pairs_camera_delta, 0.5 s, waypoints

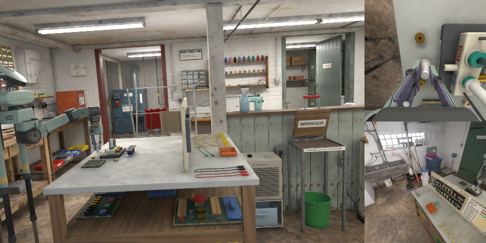R -574 175 1927, 6 99 13, 100 -6 -4, 18. Base. Camera 1316, -6 -99 -13

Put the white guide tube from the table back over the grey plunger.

position x=+19 y=-67 z=-4 rotation rx=-0.2 ry=-0.2 rz=+0.0 grip=-4
